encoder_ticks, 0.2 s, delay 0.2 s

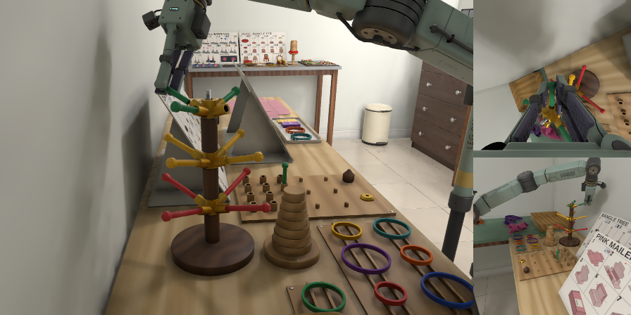R joints 21 115 98 50 103 105 -5, 795 -393 296, 52 31 -80, -67 -45 -60, 14. Torso joints 613. Base. Camera 1105 224 399, -57 -75 -34, -80 60 0
2282,3362,3167,2612,3217,3241,1989,14,613,0,0,2048

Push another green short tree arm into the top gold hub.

2277,3362,3171,2623,3218,3254,1966,0,613,0,0,2048
